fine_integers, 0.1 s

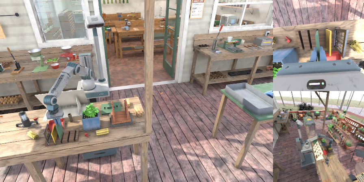R 683 -200 157, 0 0 -100, 0 -100 0, 7. Base. Camera 1790 224 1034, -85 16 -51, 20 98 -3
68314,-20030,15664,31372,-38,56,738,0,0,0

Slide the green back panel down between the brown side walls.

68648,-19374,16904,31383,-312,206,0,-1,0,2
